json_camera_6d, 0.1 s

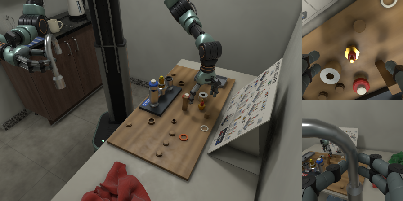R -342 -129 723, 97 23 -5, -19 63 -76, 13, tips 0 -15 144, 12 15 145, -12 14 145. L 240 -16 993, 3 77 64, -90 30 -32, 105, tips 0 62 145, 12 -60 146, -12 -60 146. Base. Camera 717, -3 -77 -64
{"right": {"position": [-0.342, -0.129, 0.723], "rotation": [0.141, -0.744, -0.653, -0.186, 0.628, -0.755], "gripper": 0.013, "thumb": [0.000, -0.015, 0.144], "index": [0.012, 0.015, 0.145], "middle": [-0.012, 0.014, 0.145]}, "left": {"position": [0.240, -0.016, 0.993], "rotation": [0.443, 0.560, -0.700, -0.896, 0.303, -0.324], "gripper": 0.105, "thumb": [0.000, 0.062, 0.145], "index": [0.012, -0.060, 0.146], "middle": [-0.012, -0.060, 0.146]}, "base": [0.000, 0.000, 0.000]}

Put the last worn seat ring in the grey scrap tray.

{"right": {"position": [-0.342, -0.130, 0.723], "rotation": [0.141, -0.743, -0.654, -0.187, 0.629, -0.754], "gripper": 0.000, "thumb": [0.000, 0.016, 0.125], "index": [0.012, -0.014, 0.131], "middle": [-0.012, -0.015, 0.130]}, "left": {"position": [0.226, -0.057, 0.977], "rotation": [0.371, 0.583, -0.723, -0.928, 0.258, -0.269], "gripper": 0.089, "thumb": [0.000, 0.056, 0.145], "index": [0.012, -0.047, 0.146], "middle": [-0.012, -0.048, 0.147]}, "base": [0.000, 0.000, 0.000]}
